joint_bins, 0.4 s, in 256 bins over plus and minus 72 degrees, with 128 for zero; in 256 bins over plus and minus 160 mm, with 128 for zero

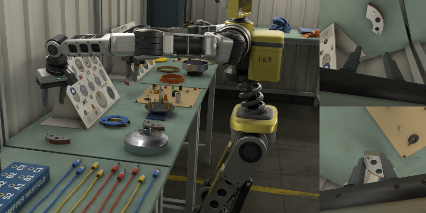R joints 76 42 -75 80 -98 86 -30, 534 -230 82, 6 12 -99, -91 41 -1, 33. L joints 101 49 -110 57 -66 68 -36, 598 382 137, 26 -21 -94, 63 78 0, 48. Torso joints 430. Base. Camera -89 1574 560, 25 -92 -31, -96 -27 3

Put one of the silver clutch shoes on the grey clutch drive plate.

131 130 130 159 134 137 131 0 128 128 128 128 128 128 128 111 128 128 128 128
